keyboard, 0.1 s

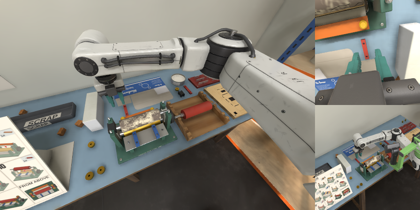R -176 345 310, 0 100 0, -93 0 -38, 32. Base. Head -25 50. Camera 478, 0 76 64, 100 0 0

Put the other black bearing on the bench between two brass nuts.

> d1 r17 s20 q1
